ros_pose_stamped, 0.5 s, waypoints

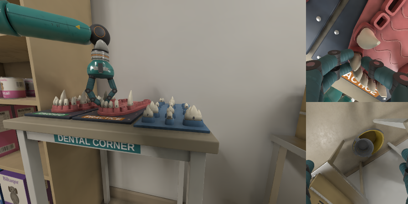R 433 -72 196, 0 0 -100, 0 100 0, 126, tips 0 -75 146, 12 74 147, -12 74 147. L 292 484 35, -2 -1 -100, 94 -35 -2, 10, tips 0 14 145, 12 -13 146, -12 -14 146. Base. Head 46 8. Camera 159 66 88, 69 71 -14, 72 -70 0
right_pose: {position: {x: 0.4334, y: -0.0717, z: 0.1962}, orientation: {x: 0.000, y: 1.000, z: 0.000, w: 0.000}}
right_gripper: {position: 0.1261}
right_thumb: {thumb_x: 0.0000, thumb_y: -0.0749, thumb_z: 0.1456}
right_index: {index_x: 0.0115, index_y: 0.0736, index_z: 0.1467}
right_middle: {middle_x: -0.0115, middle_y: 0.0736, middle_z: 0.1467}
left_pose: {position: {x: 0.2925, y: 0.4842, z: 0.0354}, orientation: {x: -0.821, y: -0.571, z: 0.013, w: 0.003}}
left_gripper: {position: 0.0103}
left_thumb: {thumb_x: 0.0000, thumb_y: 0.0139, thumb_z: 0.1453}
left_index: {index_x: 0.0115, index_y: -0.0128, index_z: 0.1462}
left_middle: {middle_x: -0.0115, middle_y: -0.0141, middle_z: 0.1460}
base: {forward: 0.0000, left: 0.0000, turn_left: 0.000}
head: {pan: 0.800, tilt: 0.145}

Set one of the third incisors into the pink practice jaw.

left_pose: {position: {x: 0.2925, y: 0.4842, z: 0.0368}, orientation: {x: -0.821, y: -0.571, z: 0.013, w: 0.002}}
left_gripper: {position: 0.0174}
left_thumb: {thumb_x: 0.0000, thumb_y: 0.0182, thumb_z: 0.1454}
left_index: {index_x: 0.0115, index_y: -0.0172, index_z: 0.1464}
left_middle: {middle_x: -0.0115, middle_y: -0.0183, middle_z: 0.1461}
base: {forward: 0.0000, left: 0.0001, turn_left: 0.000}
